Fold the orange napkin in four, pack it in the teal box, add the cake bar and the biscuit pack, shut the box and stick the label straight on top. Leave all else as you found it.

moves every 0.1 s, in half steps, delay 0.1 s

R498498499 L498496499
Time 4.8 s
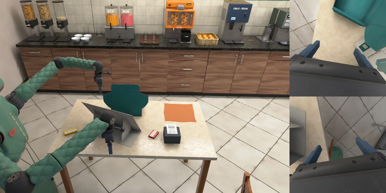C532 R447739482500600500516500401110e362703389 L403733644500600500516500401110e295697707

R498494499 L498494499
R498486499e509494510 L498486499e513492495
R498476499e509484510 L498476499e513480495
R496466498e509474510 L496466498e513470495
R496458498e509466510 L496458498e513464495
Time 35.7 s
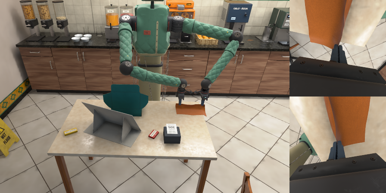C532 R580776650500600499497499400002e460679644 L631776649500600500503500600002e699635714

R498526543e515524515 L500526544e501520512
R499514528 L497514527
L497504512
hold
R497498501
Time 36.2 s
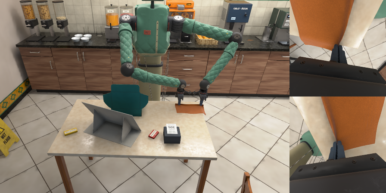C532 R580781658500600499497499400002e461684646 L632781657500600500503500600002e700640719

hold
L498496504
hold
hold
hold
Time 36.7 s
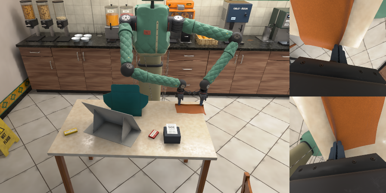C532 R580781658500600500497500400002e462684646 L632781657500600500503500600002e700640719

R497496501500500500540 L499496502500500500533
R497498501500500500540
R499498502500500500540
R499498502500500500540 L498498504
R499496502500500500538
hold
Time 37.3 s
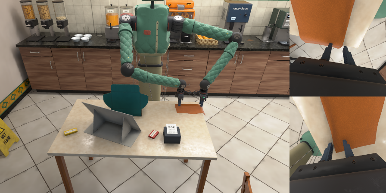C532 R580781658500600500497500400051e462684646 L632781657500600500503500600035e700639720

hold
hold
R497494501 L499492502
R497478501 L504476502
R497460503 L508460501
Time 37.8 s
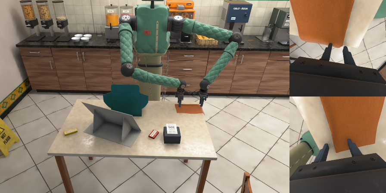C532 R580781658500600500497500400060e462684646 L632781657500600500503500600035e700639720

R494442504 L516448498499496502500
R486432502501500498500 L520448494499488506500
R469434497500500496500e464468482 L517464490503468519500
R446446493500500491500e439470484 L509484489508448532500
R425456491500500489500 L510496487512438538500
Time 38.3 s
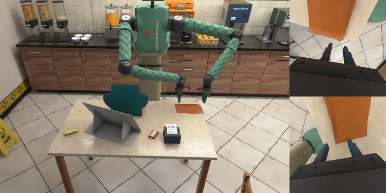C532 R577767658501600500497500400060e455677643 L636770655493600500491499600035e704634729

R410460491499500487500 L512496483515436540500
R409464492499500487500 L512498483519440537500
R412466491501500487500 L512500483521444536500
R416468491501500487500e401478511 L514500484524448535500e492512483
R418468492499500488500e404474514 L515500485527450534500e493516477
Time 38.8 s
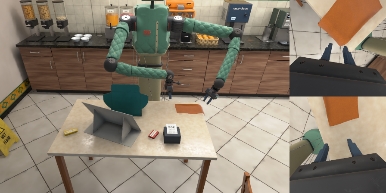C532 R555757655513599499497500400060e426672643 L640770651459591502444473578035e705635734

R412466491499500488500e396474522 L514498482532450536500
R409466492501500487500e392476531 L515498487538450537500
R410464491501500487500e392474535 L514496484541454536500
R418468492500500489500e405476536 L511496485540460533500
R430474495500500491500e422478533 L510496487533468528500
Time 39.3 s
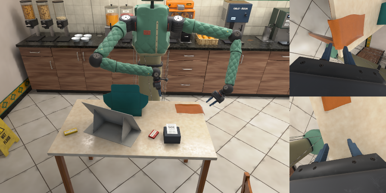C532 R532748652524597499497500400060e396664650 L644771646431572503432434533035e703639730

R445478495500500491500e442480527 L510496491527474523500
R463486499 L507496494519484515500e489532484
R476490500499500497500 L503498497513490510500e491530490
R490494502
hold
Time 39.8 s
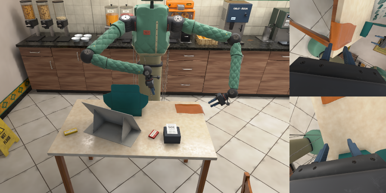C532 R519743651530595499497499400060e380659658 L647771643418558502443418502035e702645728

R497498501 L499496502500500500500
L499496502
hold
hold
L499498502500500500530
L497504501501500507500
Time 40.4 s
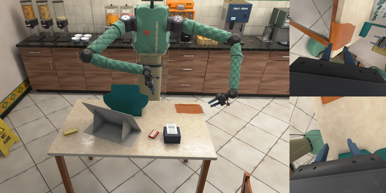C532 R519743651530595498497499400060e380659658 L647771643418557502443418502035e702645727

L497514501500500515500e484548482
L497522503499500522500e480566487
L498526505501500527500e474580484
L497524503501500527500e472586490
L495522502499500526500e469592497
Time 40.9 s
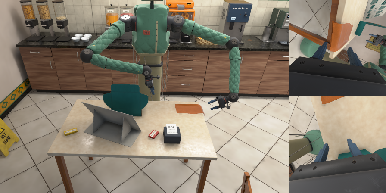C532 R519743651530595498497499400060e380659658 L647775643410544503456410501065e699656726

L497520503500500524500e465592500
L494520504500500524500e461590498
L488518503500500524500e460586497
L479516504500500520500e461580498
L466508502500498511500e473554506
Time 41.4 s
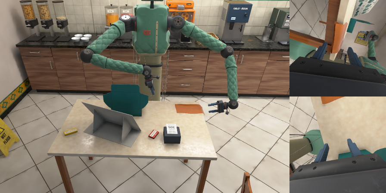C532 R519743651530595498497499400060e380659658 L646782643403522503478402501065e691677728

L455502502e483538510
L450500504500500500500e484532511
L452498505e485530509
L464496502e487526505
L478496501e488522501
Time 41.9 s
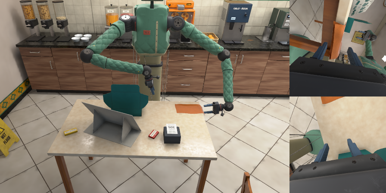C532 R519743651530595498497499400060e380659658 L635784644402517503483402501065e688685733

L490496502
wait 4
L497496501
hold
hold
L497498501500500500460
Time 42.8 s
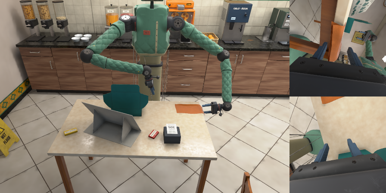C532 R519743651530595498497499400060e380659658 L632784643402517503483401501065e688686734

L497498501500500500460
L497496501500500500460
L499496502500500500460
L499496502500500500476
hold
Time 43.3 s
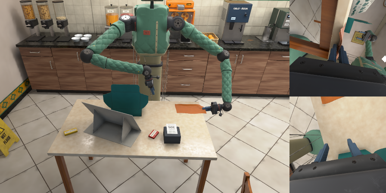C532 R519743651530595498497499400060e380659658 L632784643401517503483401500009e688687734

hold
L497488503500500491500
L495476502498500479500e517474510
L495460502498500464500e535440515
L492448503500500452500
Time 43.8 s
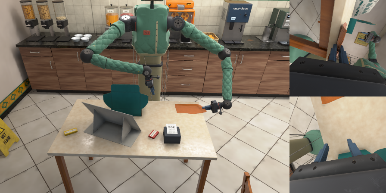C532 R519743651530595498497499400060e380659658 L632781643404527503473404501009e690683736

L488440503499500443500
L481444503498500440500
L478450501498500445500
L475456502499500449500
L472462503499500453500
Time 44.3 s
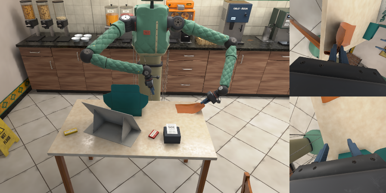C532 R519743651530595498497499400060e380659658 L627768643429570502430429502009e702657740

L475466502498500455500
L472468503500500456500
L470470504500500456500
L463474503500502452500
L457474503499500447500
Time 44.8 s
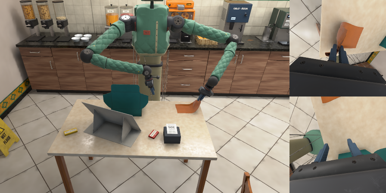C532 R519743651530595498497499400060e380659658 L620760644463593501407463503009e703650738

L453476501498500445500
L451480502497500442500e462552419
L449486501498500440500
L448490503498500440500
L447496505500500441500
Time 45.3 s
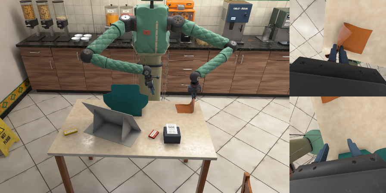C532 R519743651530595498497499400060e380659658 L608755644514599499401514503009e696660722

L448498503499500443500
L444508503499500453500
L437516505499500467500e422560419
L436528506501500483500
L436538506
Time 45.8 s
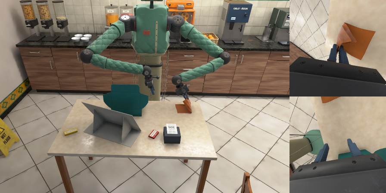C532 R519743651530595498497499400060e381659658 L593757644552585498415552502009e677678699

L445550506
L453558503500500500500
L463558503
L475558502e464530486
L486546502e476520489
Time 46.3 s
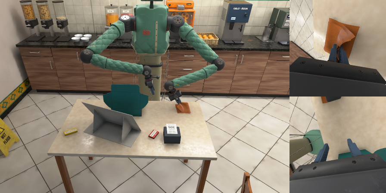C532 R519743651530595498497499400060e381659658 L580772645553585499415553503009e664691692

L491528500
L495512502
R499496502
hold
hold
hold
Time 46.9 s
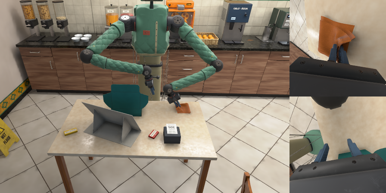C532 R519743651530595498497499400060e381660657 L579778645553585498415553503009e661694692

hold
L499498502
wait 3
R498498504501500498476 L500498500500500500513
hold
L499496502
hold
hold
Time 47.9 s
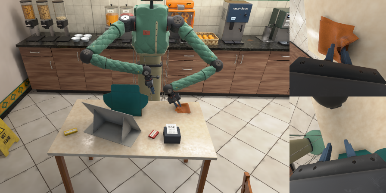C532 R519743651531595499497500400036e380660658 L579778645553585498415553503022e661694692

hold
L495496502
L484496502
L472490503
L470480504
L472470503
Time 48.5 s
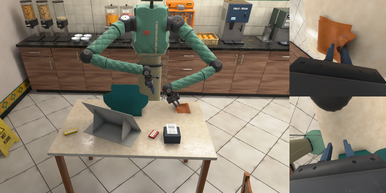C532 R519743651531595499497500400036e380660658 L576777645553585498415553503022e659695691

L478462505
L483460510500504500500
L493470516499514502500
L503480528496526505500e524474504
L514492543495540506500e541466516
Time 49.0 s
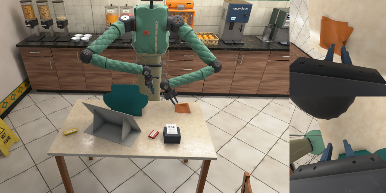C532 R519743651531595499497500400036e380660658 L571769647552585496415552507022e659694689

L518498552493550506500e551464529
R499498502 L522500558491556505500e554464537
R515502500501500503500 L521498555490554502500e550464535
R553516493500500509500 L520500557489552500500e547466536
R588526489499500513500 L518500554488552497500
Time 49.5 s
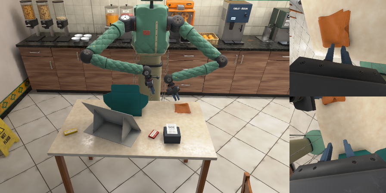C532 R520744651531595499497500400036e382660657 L576769660540586469423550540022e673684697

R609532485500500515500 L521502555487552494500
R616534486500500515500 L522500558485552493500
R617534489500500515500e648522457 L520496559484552491500
R615534488500500515500e653518465 L517494560482552487500
R613530487500500515500e651518475 L515494559478550486500
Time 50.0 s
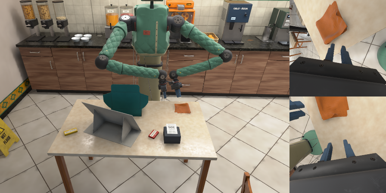C532 R548753646518598500497500400036e417667643 L582769674523579443452560564022e684676710

R610530488498500514500e648522487 L516496557478546486500
R604530487499500513500e640520496 L515496555479542484500
R591526488500500511500e625516503 L513494550481538485500
R575520490500500509500 L510496542482532486500
R555512494499500508500 L508496530485522489500e517488531
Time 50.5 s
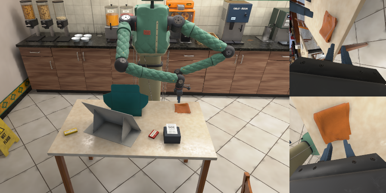C532 R578762642504600500497500400036e454671640 L587768689504564423489577563022e692670722

R537508497 L504496521490514493500e514494533
R520504500499500502500 L501496513495508496500e511494525
hold
hold
hold
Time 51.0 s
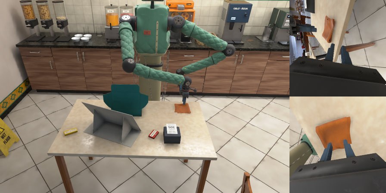C532 R587765641500600500497500400036e466673641 L589768694498558418502582558022e694670728

L499498502
R499504502 L499502502496500500540
R497520501 L499510502489500500540
R493540501 L496518500482500501540
R491556500 L496526500476500500540
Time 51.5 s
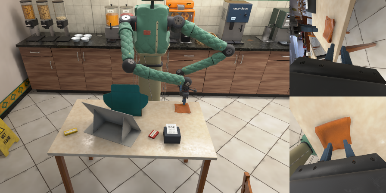C532 R587767641500600500497500400036e466674642 L589769694498555416501584555031e694671728

R491562500e516532518 L494530499471500500520
R493552501 L494532499470500500500
R496536500 L494530499469500501500
R497526503 L495528498469500501500
R498514504 L496522494474500499500e473540488
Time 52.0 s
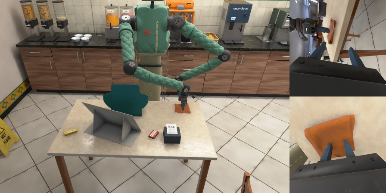C532 R586781641500600500497500400036e467681645 L588778693497531405501595531073e686685726

R499504508 L495516491480500500500e479526484
R499500517 L497508488
R499500532 L498504484498500499500
R499500546 L497504481
R500500550 L496500479
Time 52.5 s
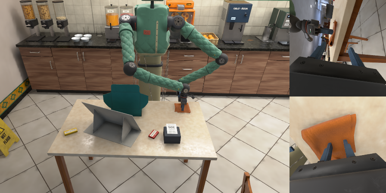C532 R586783644500600500497500400036e468682646 L587782690497518402500598518073e682691724

R501500553e513510506 L498498475
R498500554e511508505 L499498473
R498500554 L498498475
R499500552 L496496474
R500500548 L497496477
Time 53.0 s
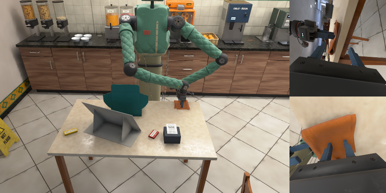C532 R586783657500600500497500400036e468684647 L587783683497518402501598518073e681691722

R498500539 L498498484
R499500528 L499498488
R498500514 Le498496490
hold
R498500504500500500500
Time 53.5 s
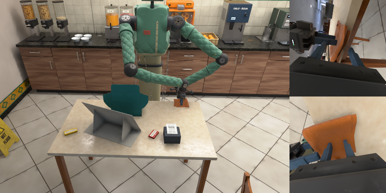C532 R586783664500600500497500400036e468686648 L587783678497518402501598518073e681690720

hold
L497498501498500499460
L499498502498500499460
L499496502500500500460
L499496502500500500460
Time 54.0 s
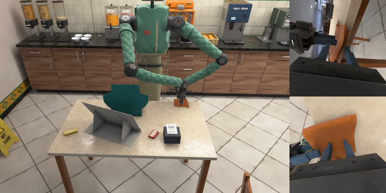C532 R586783665500600499497499400036e468686648 L587783678497517402501599517038e681690720

L497496501500500500470
hold
R498498504
R498484504
R497464503
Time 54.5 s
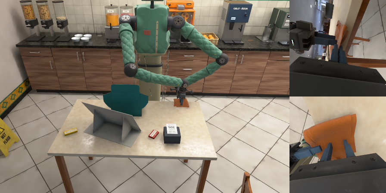C532 R586783665500600500497500400036e468686648 L587783678497518402501598518003e681690720

R487438501e490470483
R470424498e474458475
R433428494e440458473 L497488501509500500500
R397436489e406460476 L497474501520500500500
R379440487e386458480 L497456497536500498500
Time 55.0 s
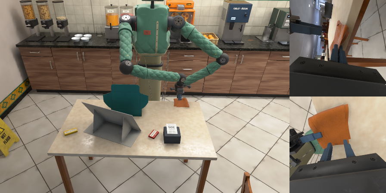C532 R576767664500600499497499400036e460678643 L587781678497522402501598522003e682689720

R372442487e381454486 L498442495549500498500
R377446487e387454493 L499434487553500499500
R382448489e388456500 L500436480551500499500
R392454491e396460506 L500440476547500499500
R398460492e404462510 L498444475544500500500
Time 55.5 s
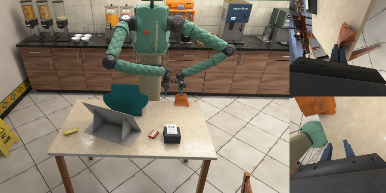C532 R545753660500600499497499400036e428665640 L587766674498561421502579561003e693668721

R404466494e408464514 L497448477542500499500
R408468496e413466518 L495450478539500500500
R409470499500502500500e413468523 L491452476539496502500
R410476501500504500500 L485456474538490504500
R408478501 L480456471538480508500
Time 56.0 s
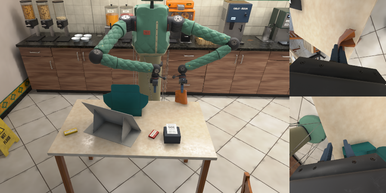C532 R519744659500600499496500400036e401655645 L586753667498586448500552586003e697652718

R409480503502504501500 L474456469538470513500
R405480506e414470541 L470456465538464513500e474476436
R402480504499504502500e413466547 L467456461540462509500
R396480502499504502500e409468556 L463454460541460505500
R390478506500504500500e402466568 L463452460542458503500
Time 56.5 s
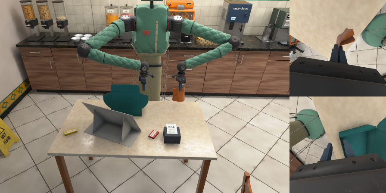C532 R494739659500600500493500400036e377647657 L578742657500598481470518594003e692645704

R386476506500504500500e400464578 L472464474531470503500
R390476506500504500500e407464581 L484480491514486502500
R405480508500504500500e423470575 L496492500504496500500
R422484507e442474562
R448488503
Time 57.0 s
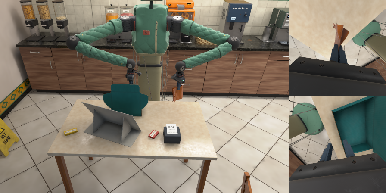C532 R465734660501600500489500401036e348637681 L573735652500600500453500588003e686643693

R471494500
R486498498501502503500
hold
R501498503500500500500
R500496504
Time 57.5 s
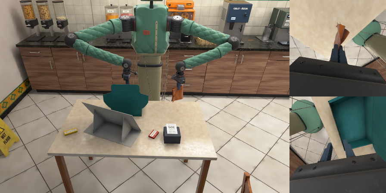C532 R461733660500600500488500401036e345636685 L573736651500600500453500588003e686643693

hold
hold
R501498503 L500498504
hold
L501498503
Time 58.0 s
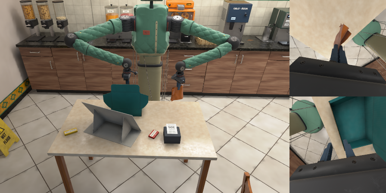C532 R461733660500600500489500401036e345636685 L573736652500600500453500588003e686643693

L501498503
hold
R500498504
hold
hold
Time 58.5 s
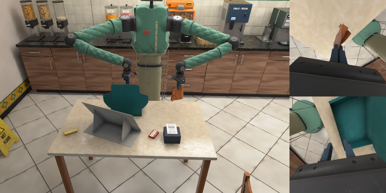C532 R461733660500600500489500401036e345636685 L574736652500600500453500588003e687643693

hold
hold
hold
hold
hold
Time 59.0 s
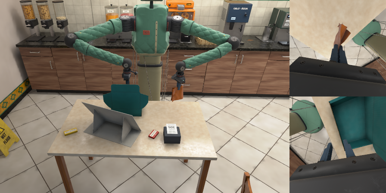C532 R461733660500600500489500401036e345636685 L574736652500600500453500588003e687643693

hold
hold
hold
hold
R481494498 L483494499500490500500
